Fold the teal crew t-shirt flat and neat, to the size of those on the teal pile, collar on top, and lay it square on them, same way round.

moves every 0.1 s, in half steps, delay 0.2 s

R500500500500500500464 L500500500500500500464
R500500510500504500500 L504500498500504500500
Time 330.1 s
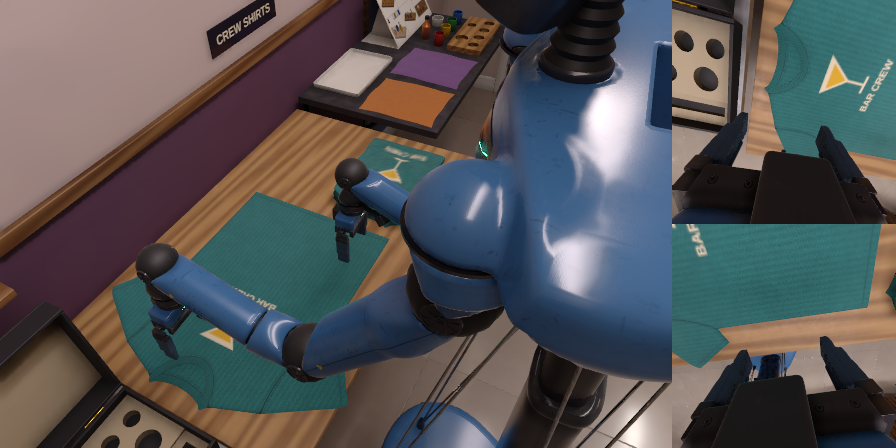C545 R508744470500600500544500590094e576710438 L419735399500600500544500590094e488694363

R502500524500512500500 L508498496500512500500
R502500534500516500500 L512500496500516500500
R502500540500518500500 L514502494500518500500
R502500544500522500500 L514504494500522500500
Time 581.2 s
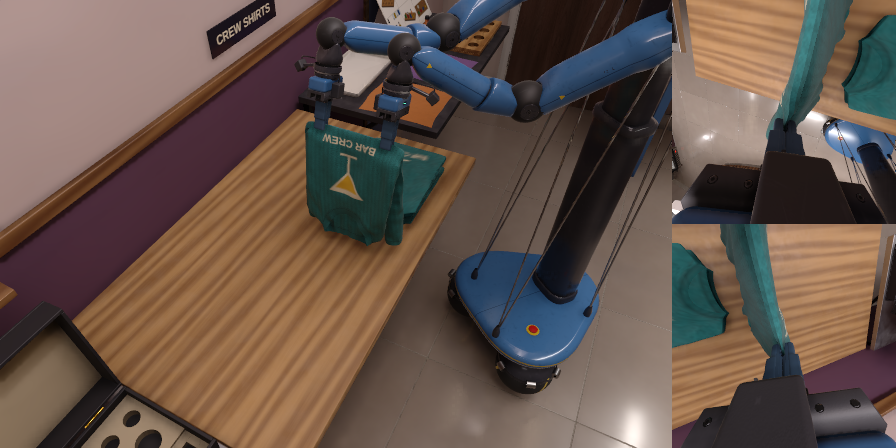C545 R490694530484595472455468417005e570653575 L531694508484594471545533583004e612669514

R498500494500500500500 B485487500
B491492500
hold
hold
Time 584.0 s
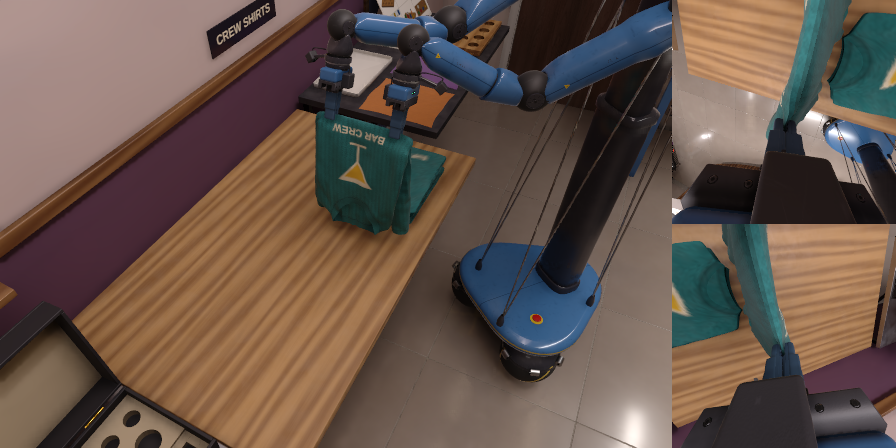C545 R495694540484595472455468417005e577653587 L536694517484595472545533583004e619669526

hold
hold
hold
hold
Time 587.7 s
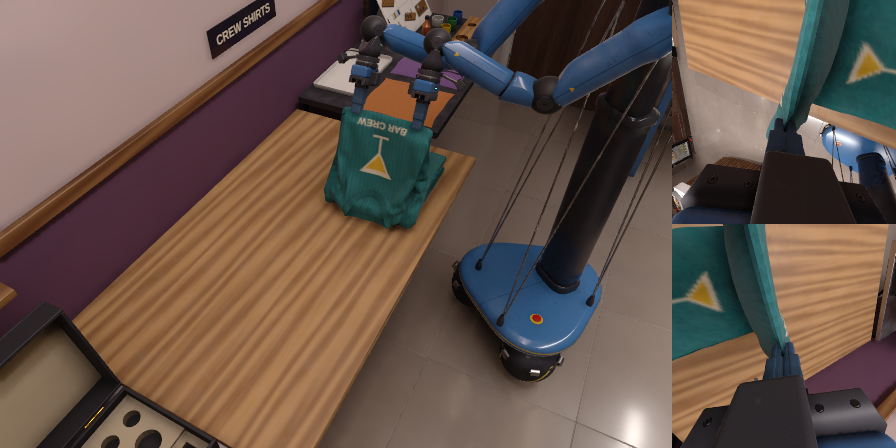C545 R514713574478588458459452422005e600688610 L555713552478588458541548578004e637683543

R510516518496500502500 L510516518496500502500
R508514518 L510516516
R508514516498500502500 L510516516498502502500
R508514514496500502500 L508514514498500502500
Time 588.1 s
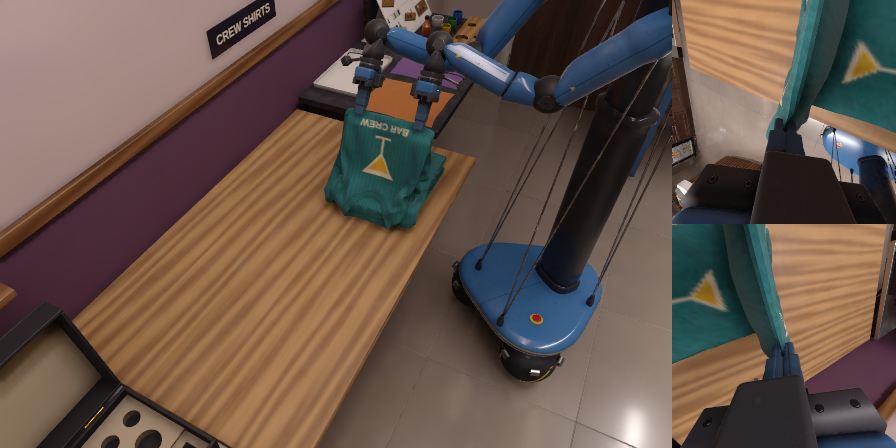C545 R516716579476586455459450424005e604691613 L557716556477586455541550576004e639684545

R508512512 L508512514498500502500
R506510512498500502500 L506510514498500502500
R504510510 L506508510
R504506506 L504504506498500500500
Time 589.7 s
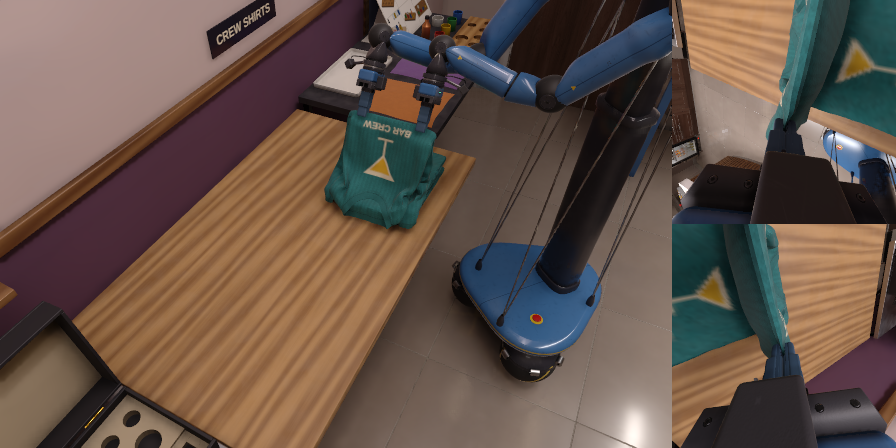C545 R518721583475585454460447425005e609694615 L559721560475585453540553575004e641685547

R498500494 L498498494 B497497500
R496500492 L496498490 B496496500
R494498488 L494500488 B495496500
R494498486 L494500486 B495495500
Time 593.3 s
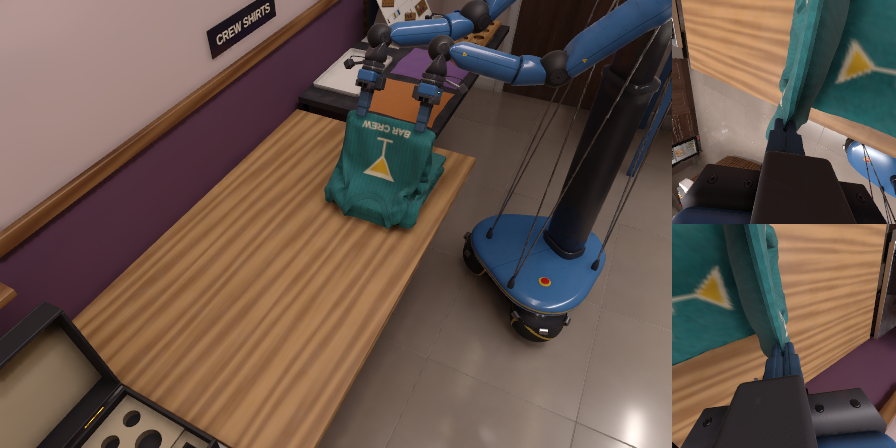C545 R517721583475585453460447425005e606669638 L559721560475585453540553575004e651681574

R494500484 L494498484 B494494500
R494498486 L494498484 B495494500
R494498488 L494500486 B495495500
R494498488 L496500488 B495496500
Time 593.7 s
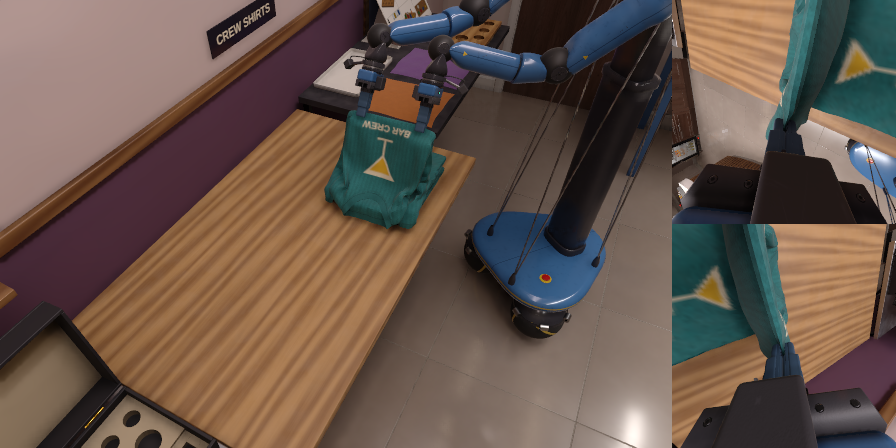C545 R517721583475585453460447425005e606665640 L559721561475585453540553575004e652680576

R496500490 L498498490 B496496500
R498498492 L498498492 B497497501
R498496496 L498498496 B498498500
R500500496 B498499500
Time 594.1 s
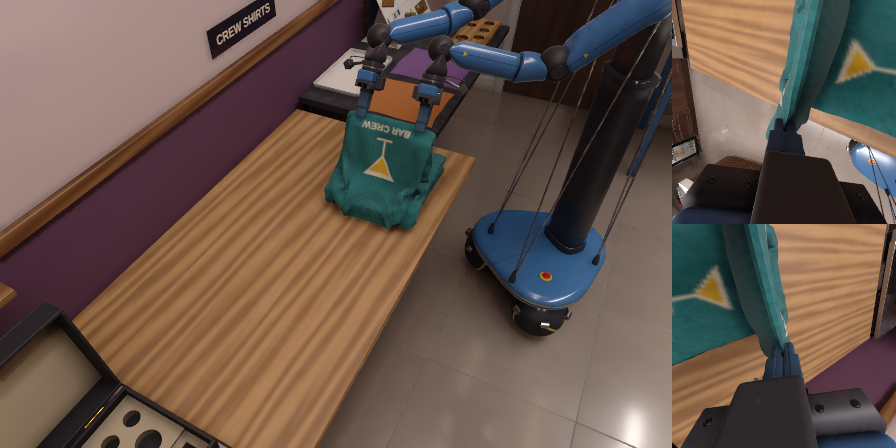C545 R517721583475585454460447425005e605660641 L559721560475585453540553575004e652679578

L498498498
R500498498 L500500498
hold
hold
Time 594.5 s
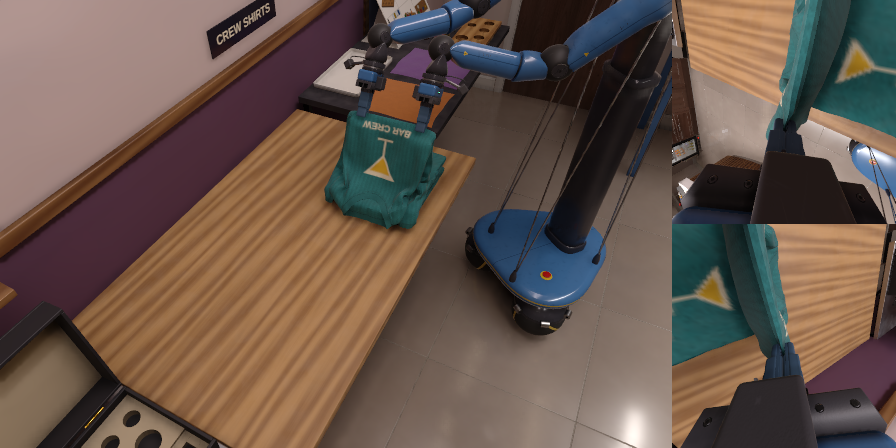C545 R518721582475585453461447425005e605659641 L559721560475585453540553575004e652679578

hold
hold
hold
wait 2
Re502514500 Le498510500
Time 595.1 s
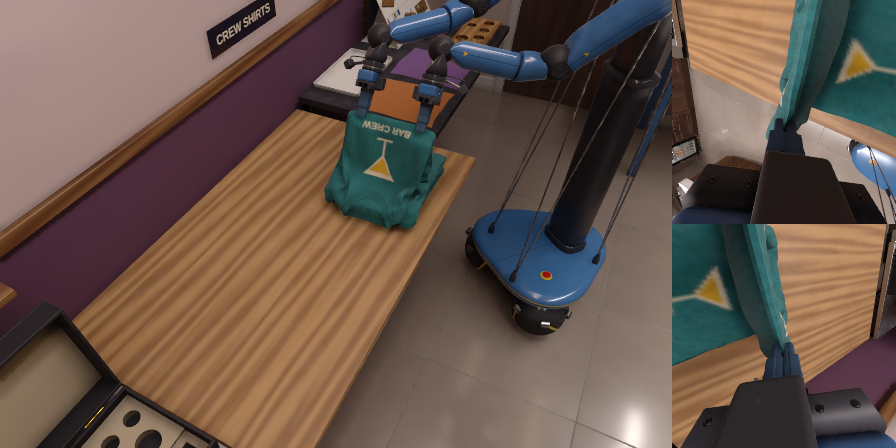C545 R517721582475585453461447425005e605659641 L559721560475585453540553575004e653679578

R500496500e504526502 L500498500e498518500
Re504532502 L500496500e496522500
Re502534500 Le496524500
Re502538500 Le494528500
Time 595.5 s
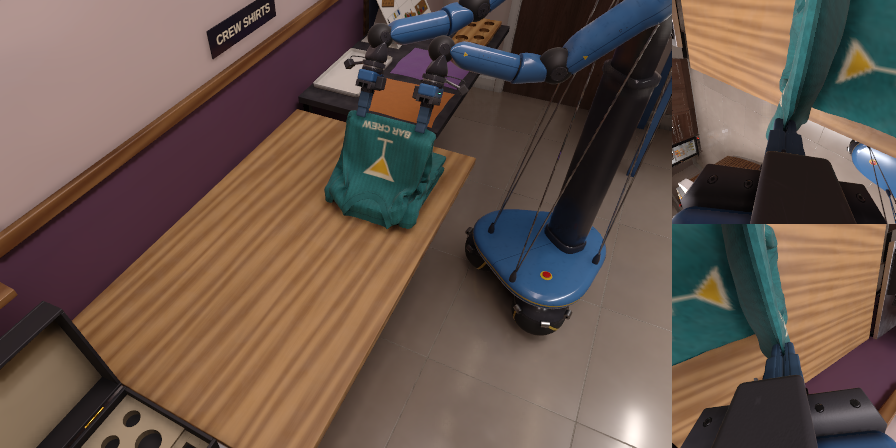C545 R517720582475585453461447425005e605662641 L559721560475585453540553575004e652681578

Re502538500 Le494530500
R502498500e500538500 Le494532500
Re498538500 Le492532502
Re498536500 Le492530502
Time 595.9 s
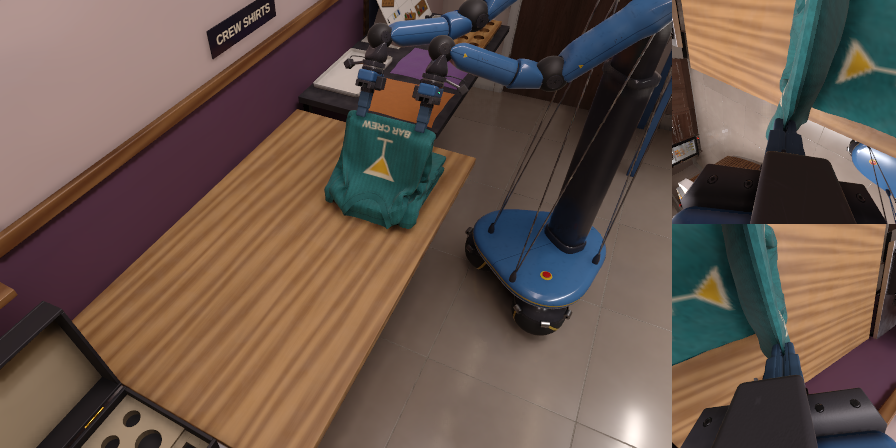C545 R517720582475585454460447425005e605670641 L559721560475585453540553575004e651687579

R500498500e496532498 Le492528502
Re496528498 Le492524500
Re498522498 L502500500e494522500
Re498518500 L502500500e494516500
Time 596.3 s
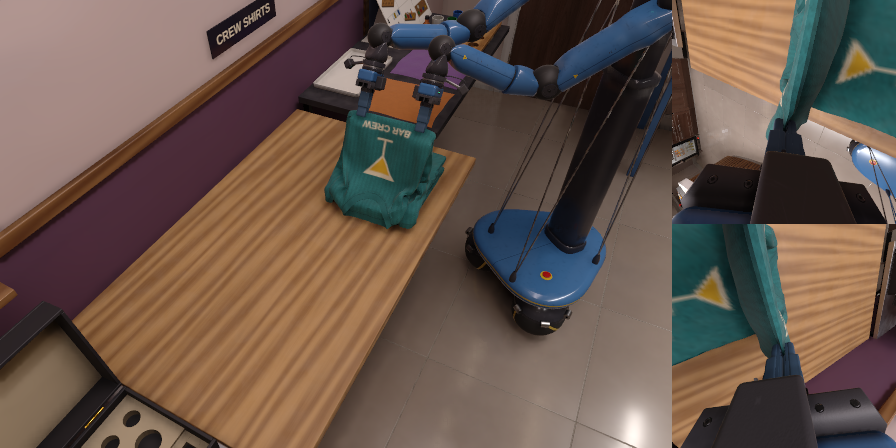C545 R517721582475585454460447425005e605678641 L559721560475585453540553575004e649694579

R502500500 Le496512500
hold
hold
hold
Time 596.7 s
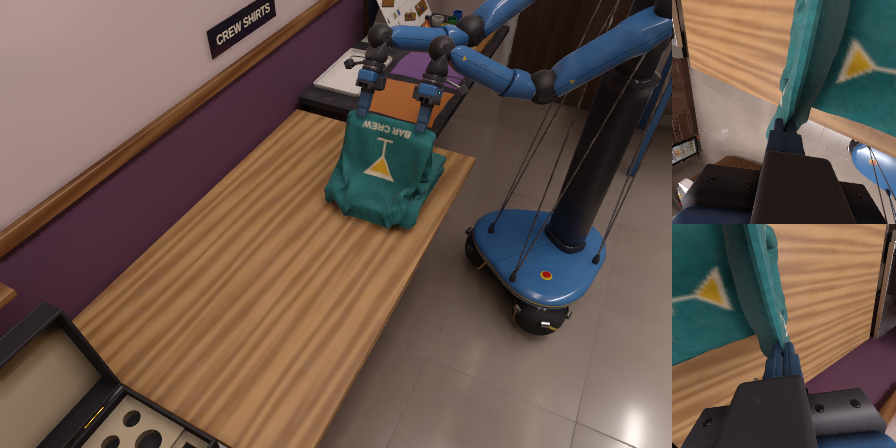C545 R517721582475585454460447425005e605683641 L559721560475585453540553575004e648698579

hold
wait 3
R502504506 L504504506
R506508512498500502500 L506510512498500502500
R508512514496500502500 L508512514496500502500
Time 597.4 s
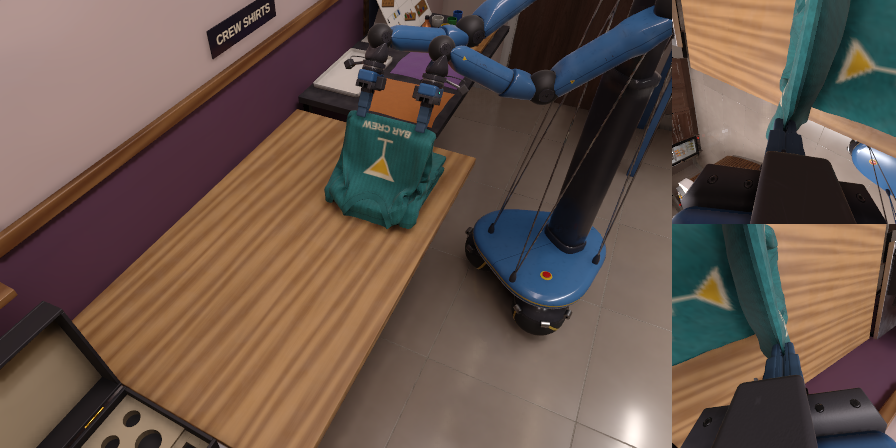C545 R517721582475585453461447425005e605683641 L559721560475585453540553575004e648698579

R510514516 L508512516
R510512518496500502500 L510512518496500502500
R510514518 L510514518
R510518520496500502500 L510516518496500502500
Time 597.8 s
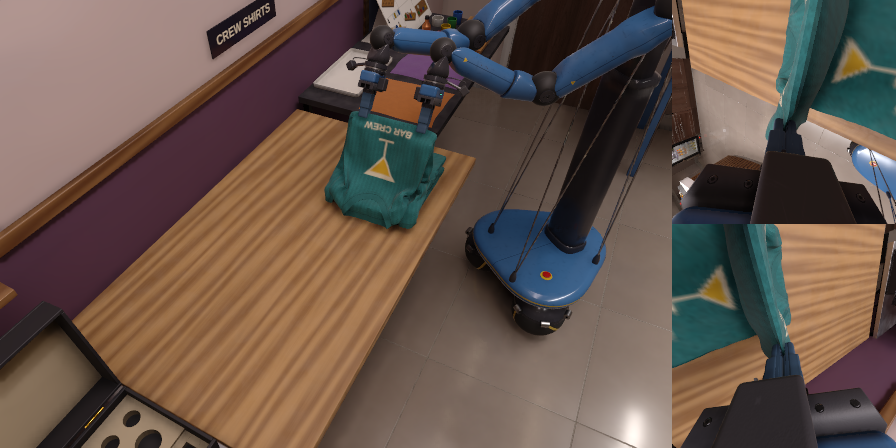C545 R519724586474584452461445426005e607687643 L561724564475584452539555574004e650700580

R508518520496500502500 L510518520
R510520522496500502500 L512520522496500502500
R512520522496500502500 L512520522496500502500
R512520524496500502500 L512522524496500502500
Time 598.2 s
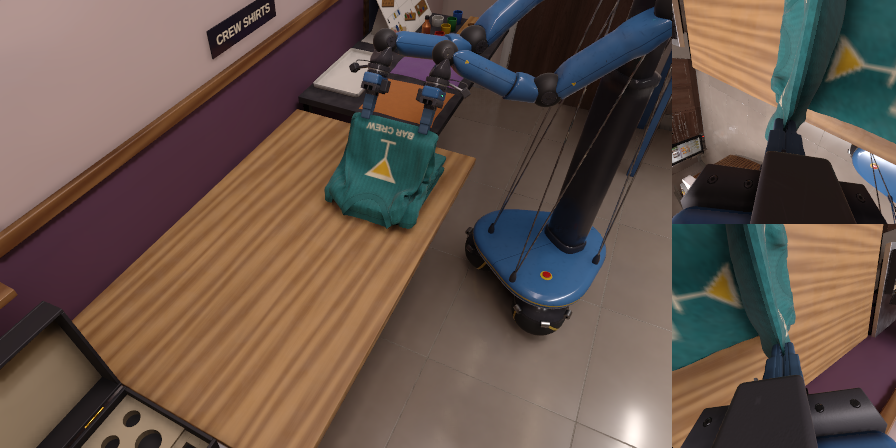C545 R521727590473582449462443427005e610694647 L563728568473582450539557573004e653703583

R512522524496500502500 L514524524496500502500
R514524524494502502500 L514524524496502504500
R514524526494502502500 L514524526496502504500
R512524526496500502500 L514524526494500502500
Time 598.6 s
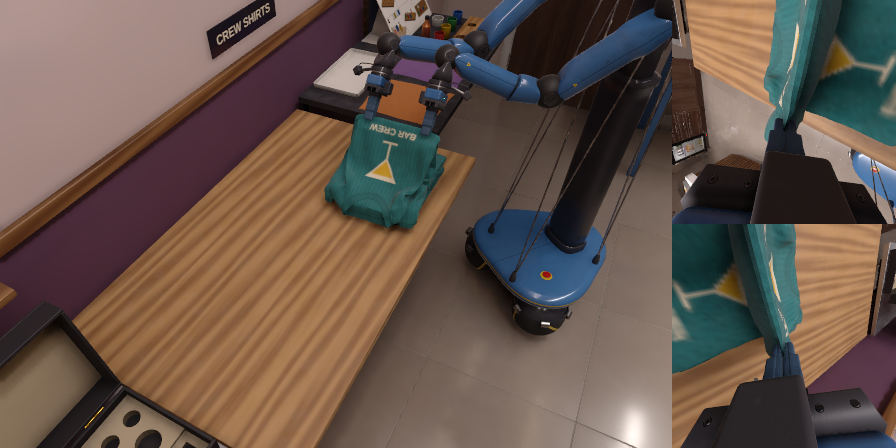C545 R524733595472580447463440429005e614700650 L566733573472580447538560571004e657705585

R512526526496500504500 L514526526494500502500
R514528528496500504500 L514528526496500502500
R514528528496500502500 L512526526496500502500
R514526526496500502500 L512526526496500502500
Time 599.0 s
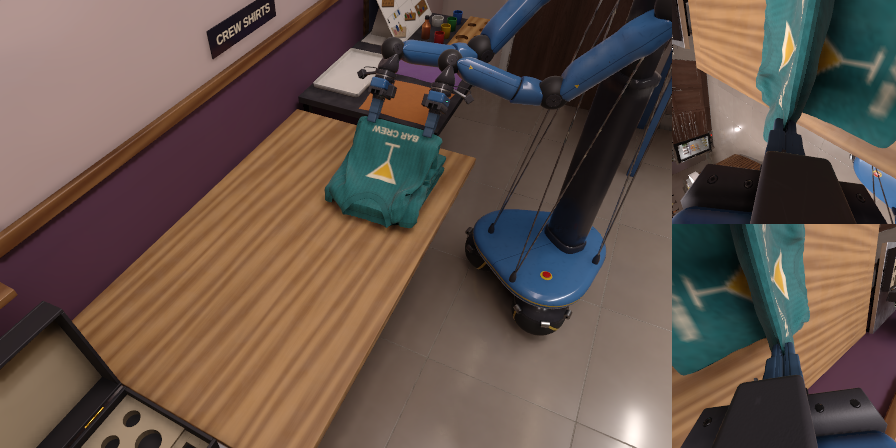C545 R527739601470578445463437432005e619706655 L569739579470577444537563568004e661708588

R514528526496500502500 L514530528496500502500
R512530526496500502500 L514528526
R512528526494500502500 L514528526498500502500
R514528526 L514528526496500502500
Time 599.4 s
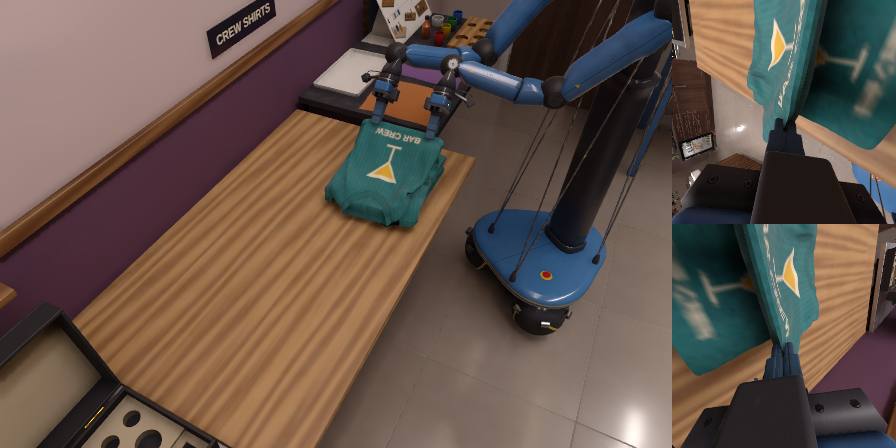C545 R530745607469576442464434433005e625711659 L571745585469575442536566566004e663710590

R512528526496500502500 L514528526496500502500
R512526524496500502500 L512526524496500502500
R512526524496500502500 L512526524496500502500
R512526524 L512526524498500502500
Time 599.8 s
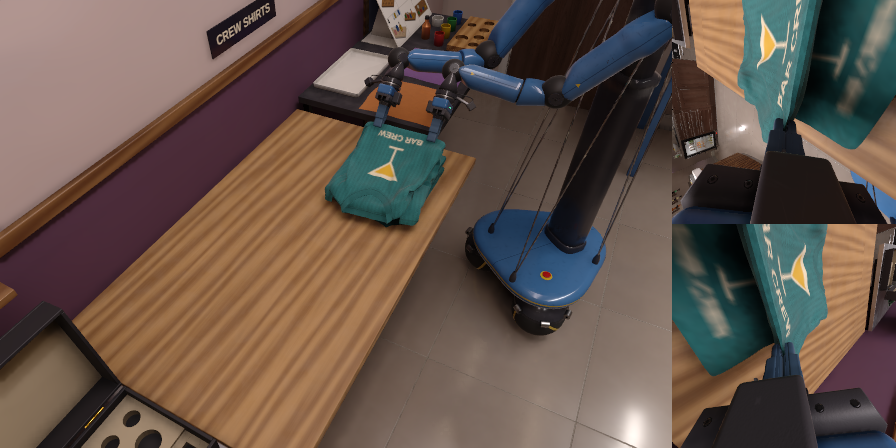C545 R532751613468573440465432436005e629714662 L574752590468573440535568564004e666711593

R512526524498500502500 L512524522498500502500
R512524522 L512522522
R510520520498500502500 L510522522498500502500
R510520520 L510522520
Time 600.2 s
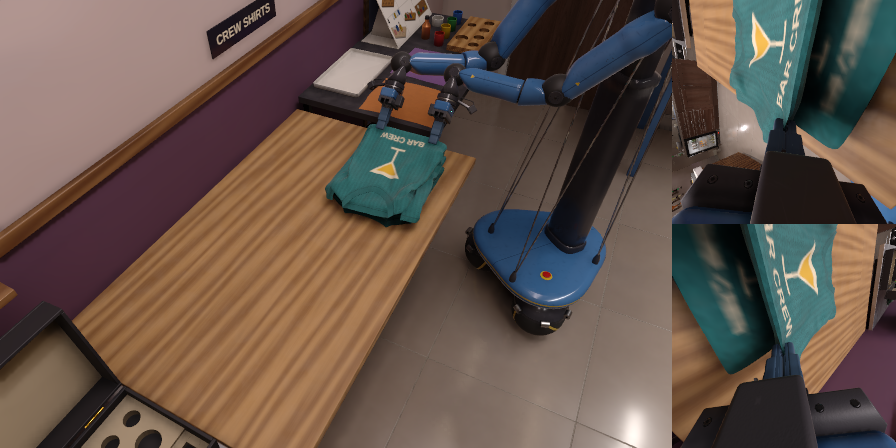C545 R535757618467571438466430437005e633717665 L577757595467571438534570563004e667711595

R510520520498500500500 L510520518
R508518518 L508516516498500500500
R508518516498500502500 L508516516
R508516514 L508514516
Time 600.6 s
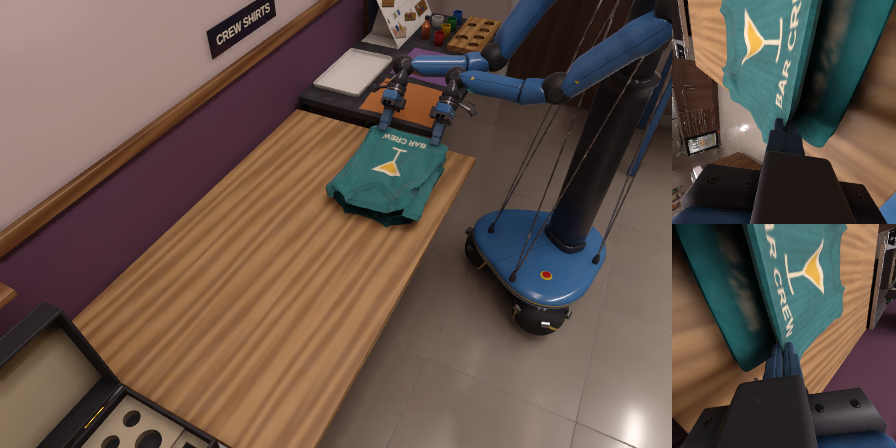C545 R537762622467570437467429438005e636719667 L579762600467570437533571562004e668710598

R506512512 L508512512
R504506508 L504506508
L502502502
hold
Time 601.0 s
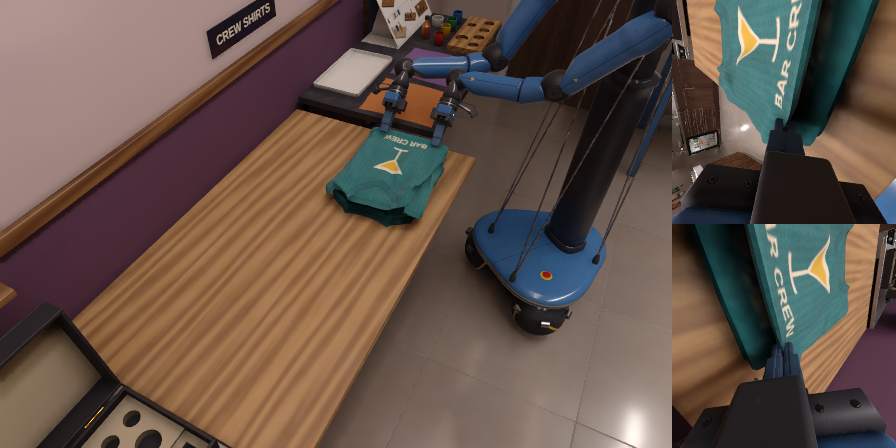C545 R538765625466570437467428438005e638720668 L580765603466570437533571562004e668709600

hold
L500500500498500502500
hold
hold
R502502502498500500500 L502502504
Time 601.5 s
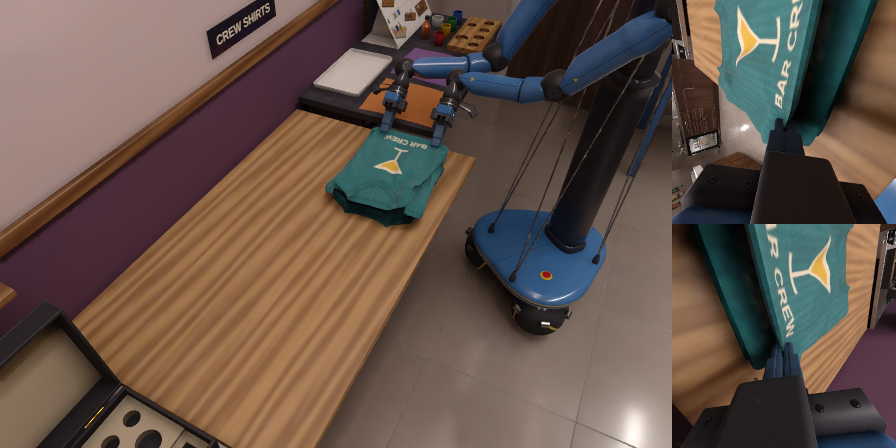C545 R538765625466570437467428438005e638720669 L580765603466570437533572561004e668709600

R504506506 L504506506
R504508508 L504508508
R504508510498500502500 L506508510498500500500
R506510512 L506508510
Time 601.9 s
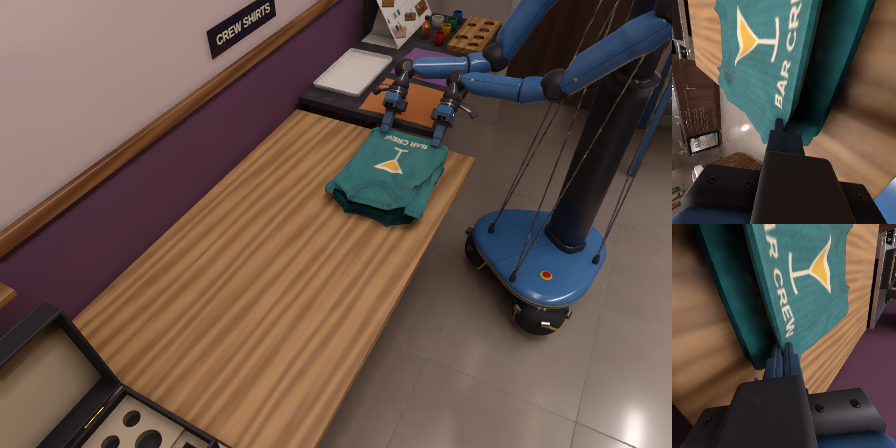C545 R539766626466569436467428439005e638720669 L580766603466569436532572561004e668709600

R506510512 L506510510498500502500
R504508510498500502500 L506510512
R504508510 L504508512498500500500
R504506510498500502500 L504506508498500500500
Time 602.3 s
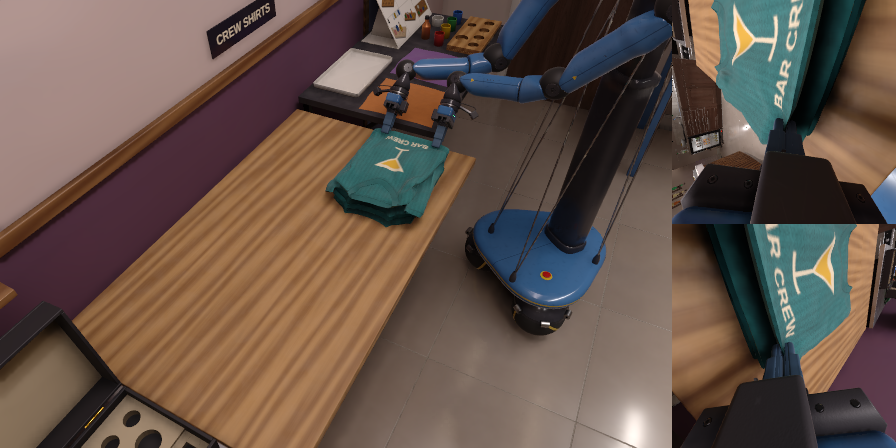C545 R540768628466568436468427440005e640721670 L582768605465568435532573560004e667708602

R504504508 L504506506
hold
L502500502
hold
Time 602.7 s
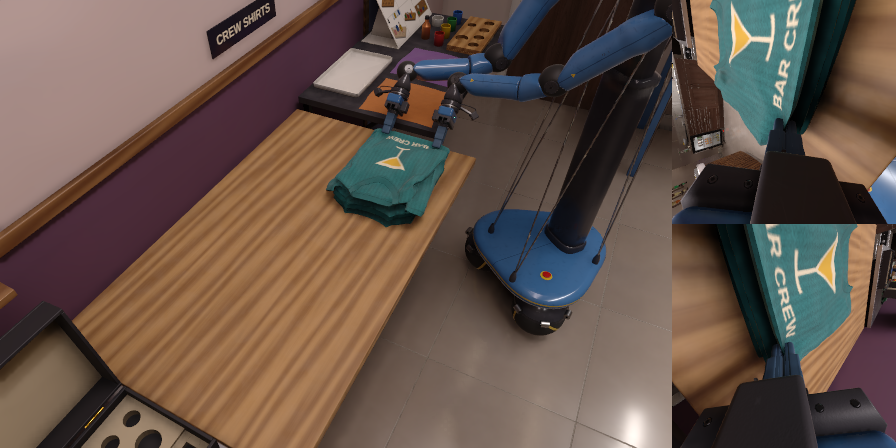C545 R541770630465567435469426441005e641721671 L582770607465567435532574559004e667707604

hold
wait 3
R500500500500500500521 L500498500500500500522
hold
hold
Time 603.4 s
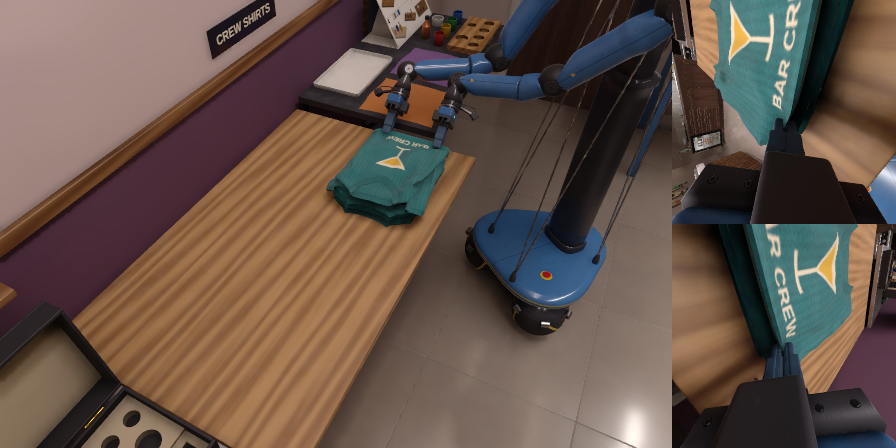C545 R541770630465567435469426441005e641721671 L583770608465567435532574559004e667707604

hold
hold
hold
hold
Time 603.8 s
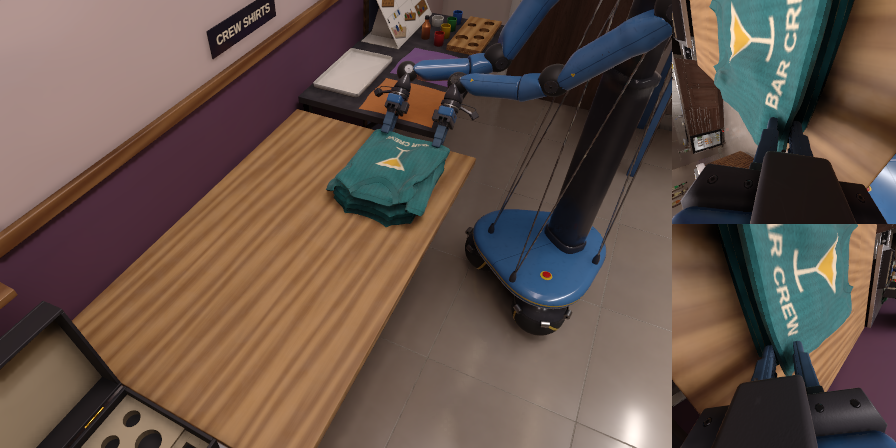C545 R541770630465567435469426441026e641721671 L582770608465567435532574559025e667707604

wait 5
R502498504 L502500504
R506496510 L506498510
R510496516502500498500 L508494516502500500500
R510494518 L510494518504500498500
R508492516504500498500 L510494516504500498500
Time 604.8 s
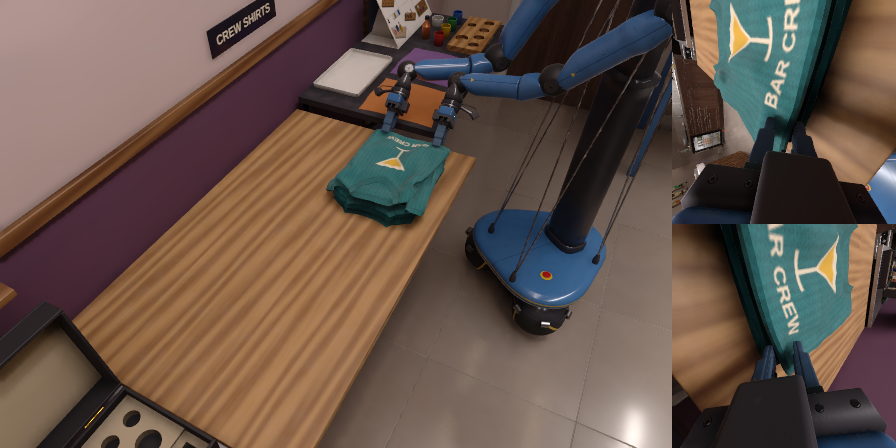C545 R541770631465567435469426441026e641721671 L583770609465567435532574559026e667707604

R506490514506500496500 L508490516506500496500
R506488514508500496500 L508488514508500496500
R506486514508500496500 L506488512508500496500
R506486510510500494500 L504486508508502496500
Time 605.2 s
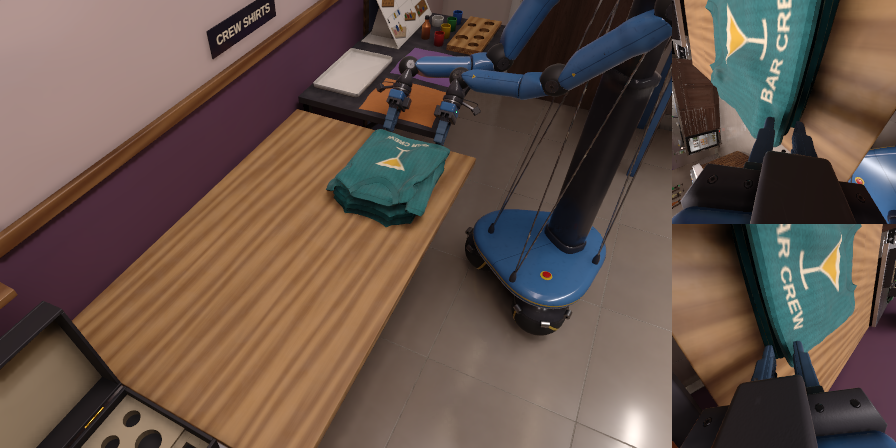C545 R543768635466570437467429438026e643722672 L585768612466570437533571562026e668707605

R502482504510500494500 L502480504508500496500
R500478500508500496500 L500478500508500494500
R500476498508500496500 L500476498510500494500
R498474494508500496500 L498474496510500496500
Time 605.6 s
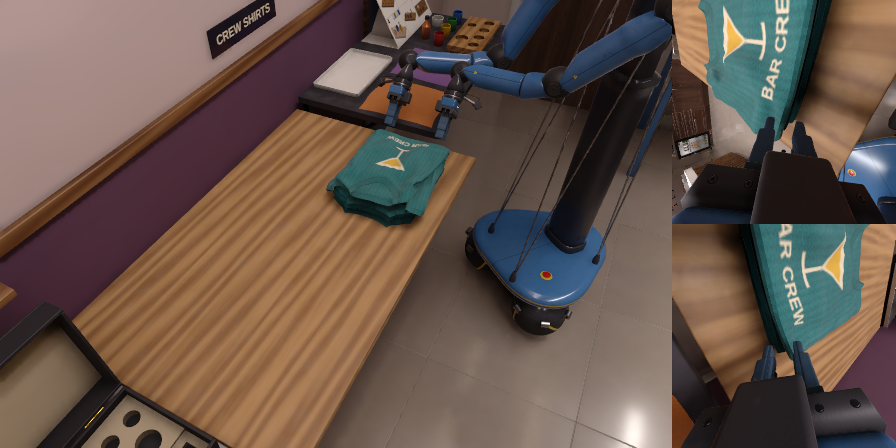C545 R544765637469575442464434433026e642722671 L586765614468575442535566566026e669709603

R498472492508500496500 L498472494508500496500
R498472494510500494500 L498472492508500496500
R498472492510500494500 L498474492510498494500
R496474490510500496500 L496476492510498494500
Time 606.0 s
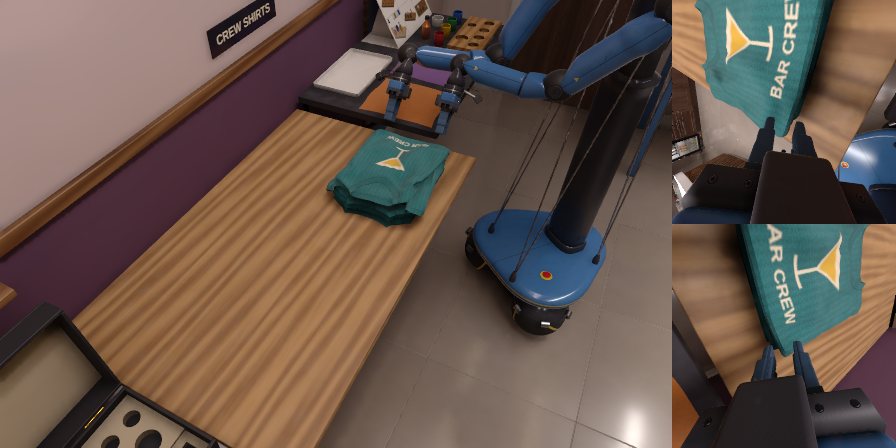C545 R544759636471580447462440430026e640721670 L585759614471580448538560571026e669710601

R494478488508500496500 L492476488506500496500
R492478484506500496500 L492478484506500498500
R492478480506500496500 L490478480506500498500
R490480478506500496500 L490480478506500496500
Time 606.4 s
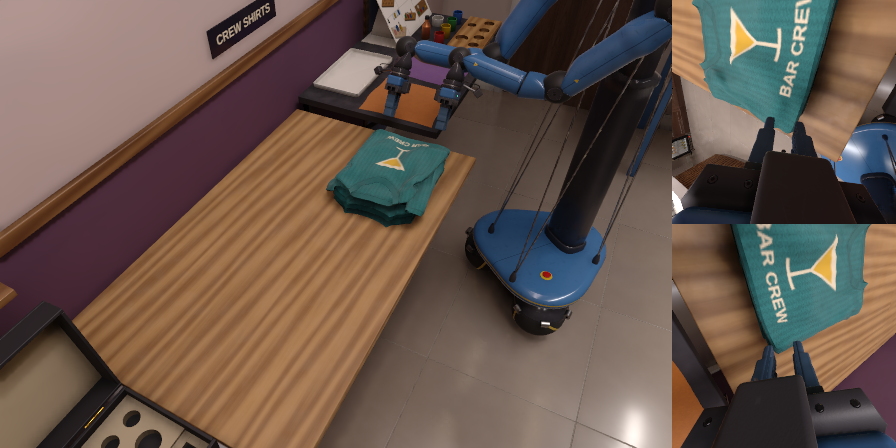C545 R543754634474584453460446426026e636719668 L585754612475585453540553574026e668710599

R486480474506500496500 L488480474506500496500
R484480472506500496500 L484480470506500496500
R484480468506500498500 L482482468506500496500
R484482466506500498500 L484484466506500498500
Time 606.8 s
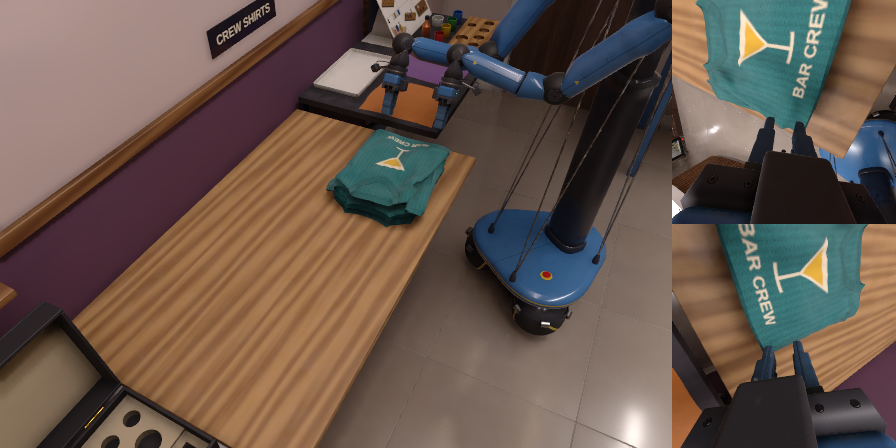C545 R540749629477587457458451423026e631716665 L582749607477587457541549577026e666710596

R484484464506500496500 L484484466504500498500
R482484464506500496500 L482484464504500496500
R482484464506500498500 L482486464506500496500
R482486466506500498500 L482486464506500498500
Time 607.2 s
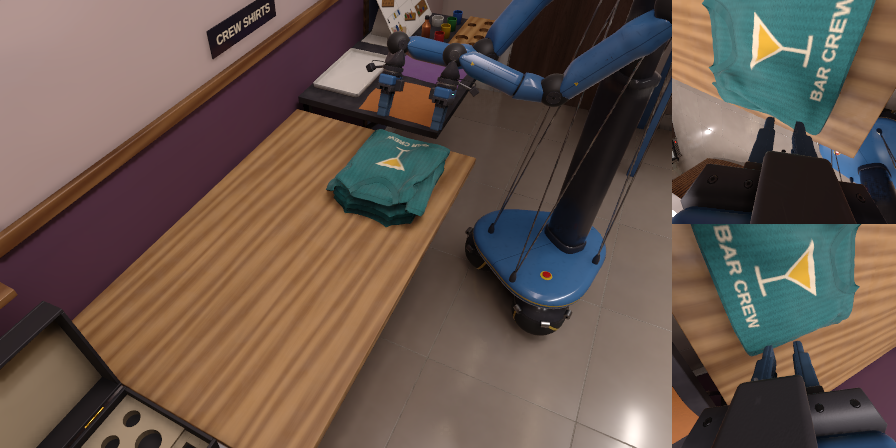C545 R536746622479590461457456421026e625711661 L578746599479590461542544579026e663709593

R484490466504500498500 L484488466506500498500
R484490468504500498500 L484490468506500498500
R484490468506500498500 L484492470504500498500
R484492470504500498500 L486492470504500498500
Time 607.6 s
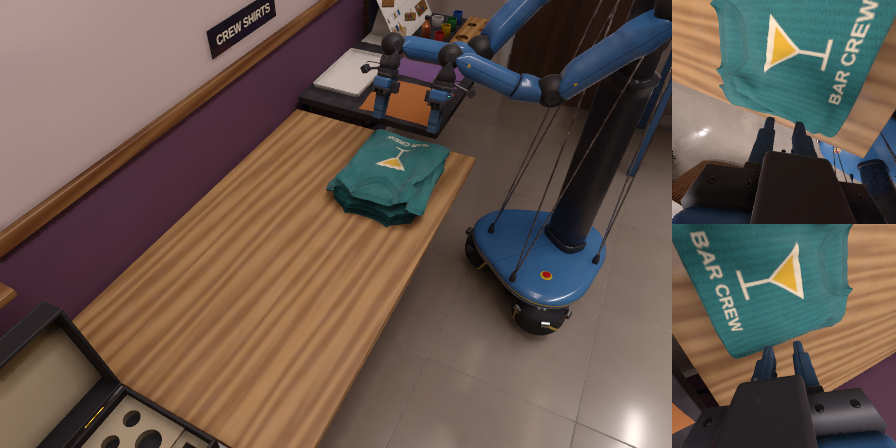C545 R532743614481592465456460419026e619705655 L574743591481592465544540581026e659707589

R486494472504500498500 L486494470504500498500
R486492472 L486494472
R486492472502500498500 L486494472502500498500
R488494474502500498500 L486494474
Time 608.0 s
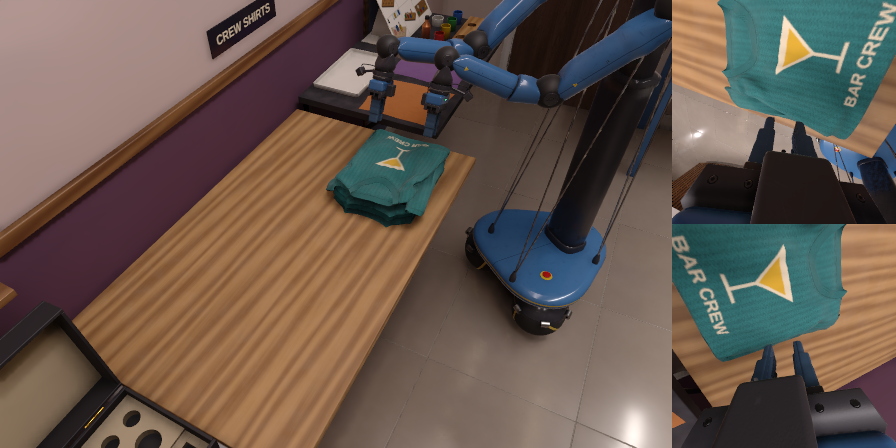C545 R529741607483593468456464418026e614699650 L571741585483593469544536582026e656705585

R488496474502500500500 L486494474502500500500
R488496476502500500500 L488496476504500498500
R488496476504500498500 L490496476
R488496476 L490496476502500500500
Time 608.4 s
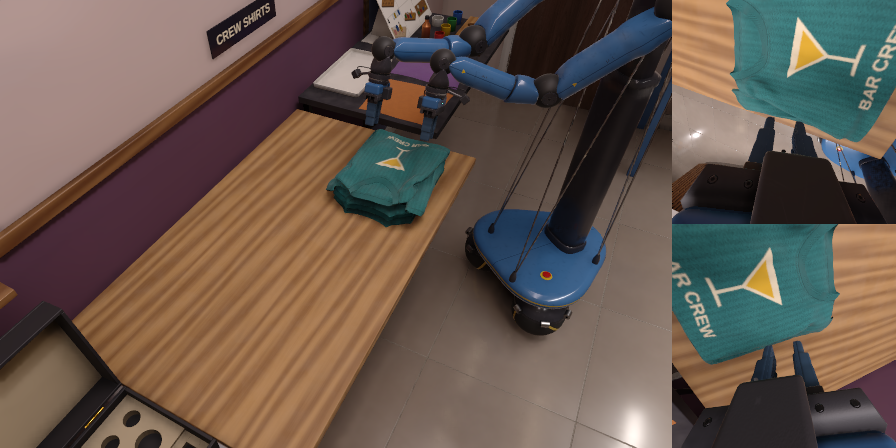C545 R526740601484594470455466417026e610693646 L567740579484594470545534583026e653703582

R490496478 L490498478502500500500
R490496482502500500500 L490498480
R492498484 L492498484502500498500
R494498486 L494498488
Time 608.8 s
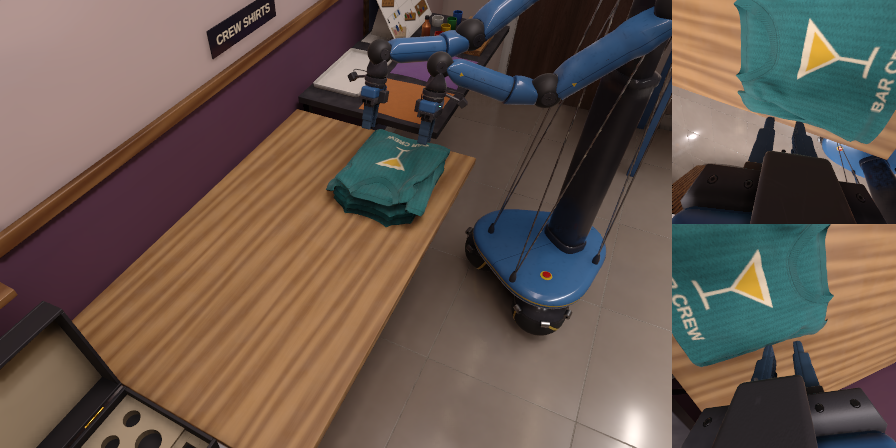C545 R523740596485595472455468417026e606686643 L565740573485595472545532583026e651701580

hold
L500500498
hold
hold
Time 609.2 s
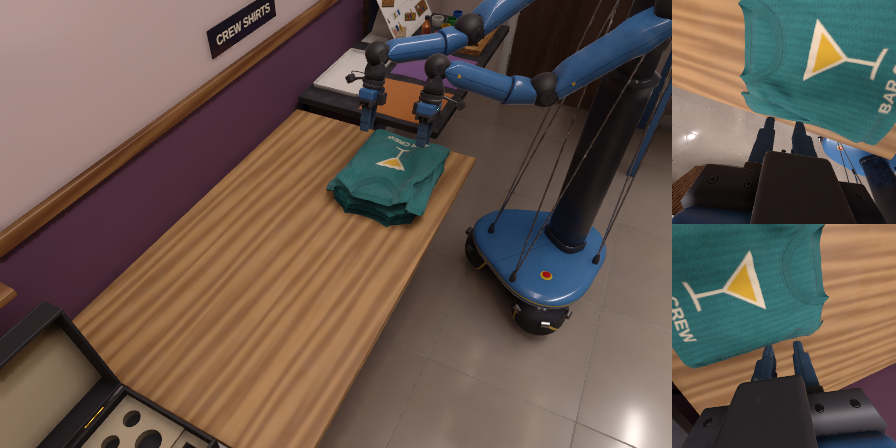C545 R521739593485595473455469416026e604681640 L563740571486595473545531584026e650700578

B501501500
B503503500
B507506500
B511510500
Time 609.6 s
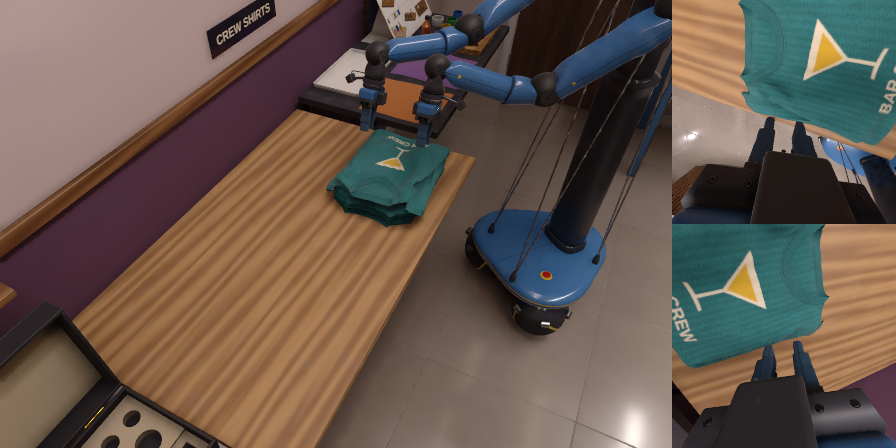C545 R522739593485595472455469416026e604681640 L563740570486595473545531584026e650700578

B515514500
B518518500
B521520500
B523522500
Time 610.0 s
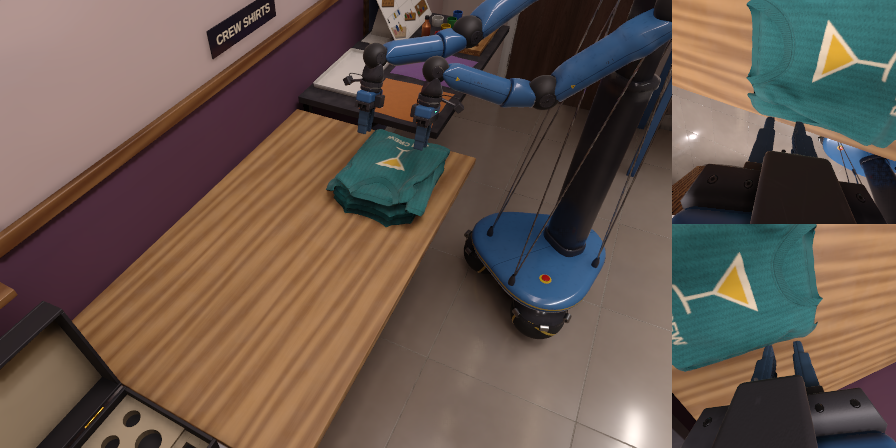C545 R519739588485595472455468416026e601681635 L561739565485595473545531584026e647700572

B525524500
B527526500
B529527500
B529528501
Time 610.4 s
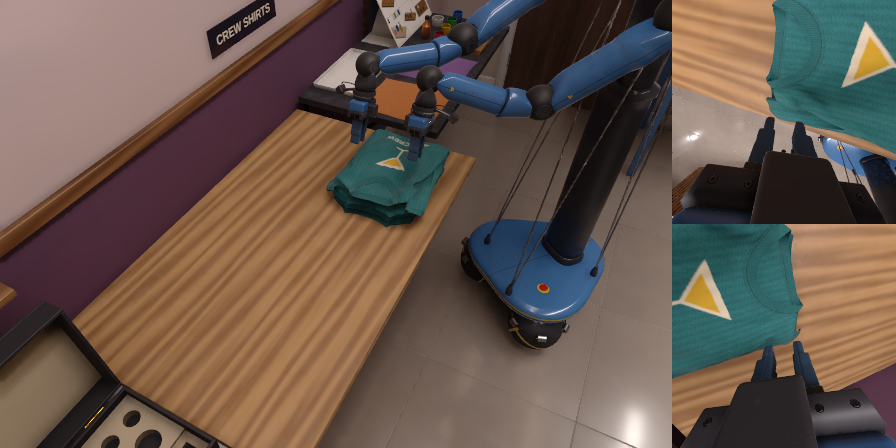C545 R513739574485595472455469416026e595681622 L555740552486595473545531584026e641700560

B529528501
B529527500
B528526500
B526525500
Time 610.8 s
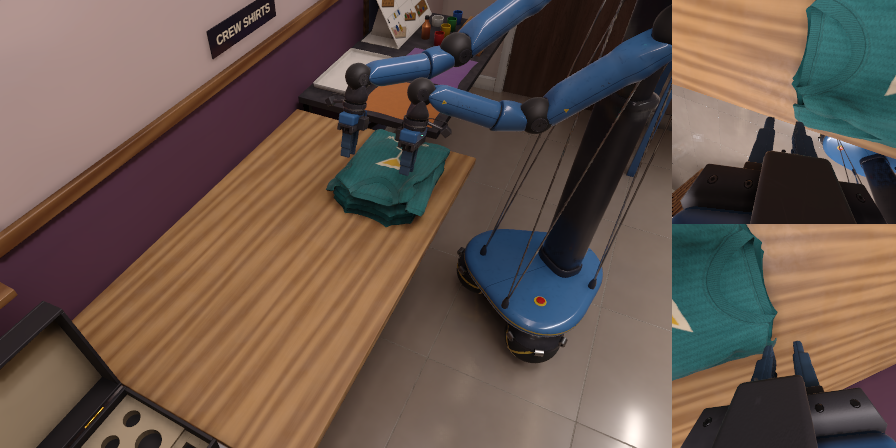C545 R505740558485595472455469416026e587681606 L547740535486595473545531584026e633700543

B524523500
B522520500
B519518500
B516515500
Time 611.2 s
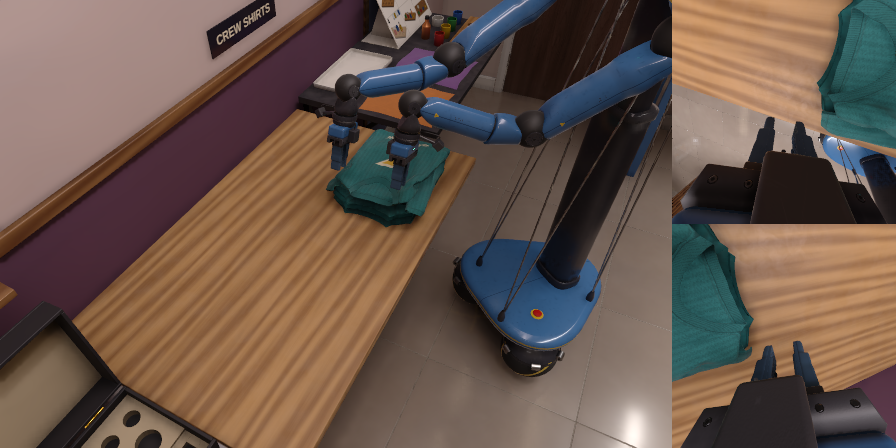C545 R498740543485595473455469416026e580681591 L540740521486595473545531584026e626700529

B512512500
B508508500
R502498504500500500500 B504504500
hold
